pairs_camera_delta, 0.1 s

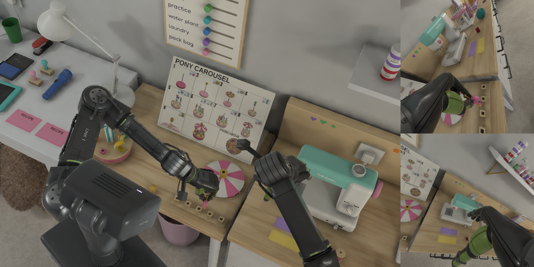R 217 134 1138, -3 62 78, 72 -53 45, 96, tips 15 -12 123, 21 106 124, 4 106 125, -13 107 122, -28 104 102. L 21 217 1435, -3 62 78, -100 5 -8, 0, tips 15 -39 125, 16 -55 126, 6 -43 67, -10 -41 60, -21 -41 54. Base. Camera 1329, 3 -62 -78

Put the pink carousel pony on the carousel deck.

R: position x=+0 y=+0 z=+0 rotation rx=+0.0 ry=+0.1 rz=+0.0 | L: position x=-51 y=-24 z=+11 rotation rx=+0.2 ry=-6.3 rz=-7.8 thumb thumb_x=+1 thumb_y=-8 thumb_z=-2 index index_x=+1 index_y=+8 index_z=-2 middle middle_x=+0 middle_y=+0 middle_z=+0 ring ring_x=+0 ring_y=+0 ring_z=+0 little little_x=+1 little_y=+1 little_z=+1 | base forward=+0 left=+0 turn_left=+0.0
